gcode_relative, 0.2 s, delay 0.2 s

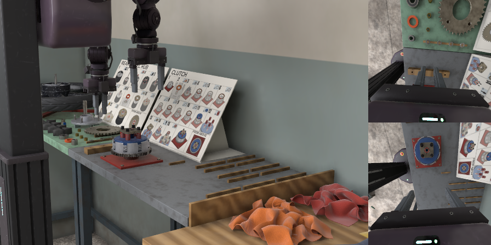R 288 -15 263, 0 0 -100, 100 0 0, 80. L 285 338 131, -1 0 -100, 100 0 -1, 20. Base. Camera -521 -1466 508, 53 82 -21, 84 -54 0

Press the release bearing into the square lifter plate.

M2
